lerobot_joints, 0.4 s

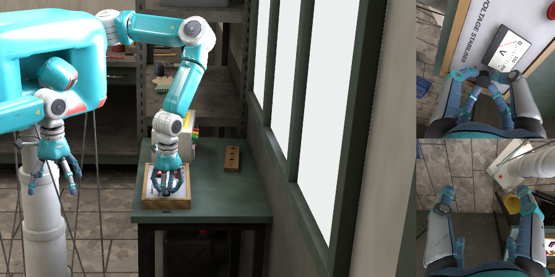R joints 58 45 -68 126 70 -93 -1, 321 -152 177, 0 0 -100, 0 100 0, 126, tips 0 -73 123, 72 0 123, 0 72 123, -72 0 123. L joints 90 38 -128 105 -102 36 -155, 380 204 52, 1 0 -100, -45 89 0, 23, tips 0 18 122, 24 0 124, 0 -18 122, -13 0 121. Torso joints 618. Base. Camera 1472 -914 815, -60 72 -35, 76 65 3
{"right_j1.pos": 58.5, "right_j2.pos": 45.4, "right_j3.pos": -68.1, "right_j4.pos": 126.3, "right_j5.pos": 70.4, "right_j6.pos": -92.9, "right_j7.pos": -0.9, "right_grip.pos": 100, "right_thumb_x.pos": 0.0, "right_thumb_y.pos": -72.6, "right_thumb_z.pos": 123.2, "right_index_x.pos": 72.4, "right_index_y.pos": 0.0, "right_index_z.pos": 123.3, "right_middle_x.pos": 0.0, "right_middle_y.pos": 72.4, "right_middle_z.pos": 123.3, "right_ring_x.pos": -72.4, "right_ring_y.pos": 0.0, "right_ring_z.pos": 123.3, "left_j1.pos": 89.5, "left_j2.pos": 37.9, "left_j3.pos": -128.0, "left_j4.pos": 104.5, "left_j5.pos": -101.7, "left_j6.pos": 36.4, "left_j7.pos": -155.2, "left_grip.pos": 18, "left_thumb_x.pos": 0.0, "left_thumb_y.pos": 17.6, "left_thumb_z.pos": 121.7, "left_index_x.pos": 24.3, "left_index_y.pos": 0.0, "left_index_z.pos": 124.2, "left_middle_x.pos": 0.0, "left_middle_y.pos": -18.3, "left_middle_z.pos": 121.6, "left_ring_x.pos": -13.5, "left_ring_y.pos": 0.0, "left_ring_z.pos": 120.8, "t1.pos": 617.9, "forward.pos": 0.0, "left.pos": 0.0, "turn_left.pos": 0.0}

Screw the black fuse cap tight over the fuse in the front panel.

{"right_j1.pos": 58.5, "right_j2.pos": 45.5, "right_j3.pos": -68.0, "right_j4.pos": 126.4, "right_j5.pos": 70.5, "right_j6.pos": -93.0, "right_j7.pos": -0.8, "right_grip.pos": 100, "right_thumb_x.pos": 0.0, "right_thumb_y.pos": -72.5, "right_thumb_z.pos": 123.2, "right_index_x.pos": 72.3, "right_index_y.pos": 0.0, "right_index_z.pos": 123.3, "right_middle_x.pos": 0.0, "right_middle_y.pos": 72.3, "right_middle_z.pos": 123.3, "right_ring_x.pos": -72.3, "right_ring_y.pos": 0.0, "right_ring_z.pos": 123.3, "left_j1.pos": 93.4, "left_j2.pos": 39.9, "left_j3.pos": -128.0, "left_j4.pos": 108.3, "left_j5.pos": -99.5, "left_j6.pos": 37.3, "left_j7.pos": -155.8, "left_grip.pos": 28, "left_thumb_x.pos": 0.0, "left_thumb_y.pos": 24.0, "left_thumb_z.pos": 122.6, "left_index_x.pos": 25.5, "left_index_y.pos": 0.0, "left_index_z.pos": 123.4, "left_middle_x.pos": 0.0, "left_middle_y.pos": -25.3, "left_middle_z.pos": 122.8, "left_ring_x.pos": -24.9, "left_ring_y.pos": 0.0, "left_ring_z.pos": 122.6, "t1.pos": 617.0, "forward.pos": 0.1, "left.pos": 0.0, "turn_left.pos": 0.0}
